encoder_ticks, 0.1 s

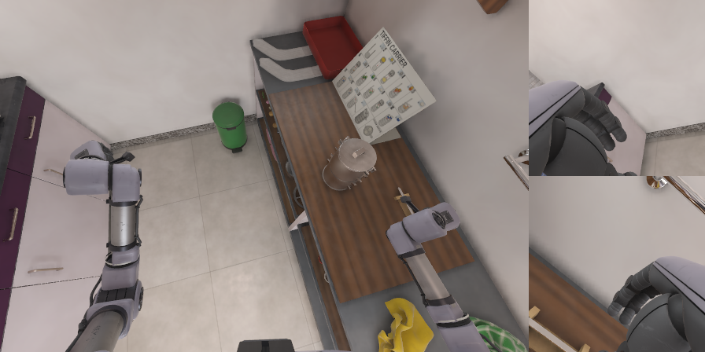R joints -24 39 108 -18 -81 94, 328 -576 153, 6 -27 -96, 27 -92 28, 37, tips 15 21 124, 23 73 125, 5 73 125, -11 40 66, -27 38 59. L joints 9 23 116 -12 -87 44, 499 459 295, 18 18 -97, -71 -66 -25, 32, tips 16 -23 125, 23 -71 125, 5 -70 125, -13 -71 122, -33 -72 109. Torso joints 569. Base. Camera 216 -2 856, 36 -1 -93, -3 -100 0
1776,2491,3282,1840,1121,3118,37,15,21,124,23,73,125,5,73,125,-11,40,66,-27,38,59,2145,2313,3364,1906,1063,2543,32,16,-23,125,23,-71,125,5,-70,125,-13,-71,122,-33,-72,109,569,0,0,2048

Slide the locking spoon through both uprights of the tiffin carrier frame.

1735,2493,3205,1795,1199,3200,39,15,19,125,23,74,126,5,74,126,-11,40,66,-27,38,60,2145,2312,3364,1904,1063,2542,33,15,-23,125,23,-71,125,5,-70,125,-13,-70,122,-33,-72,109,569,0,0,2048
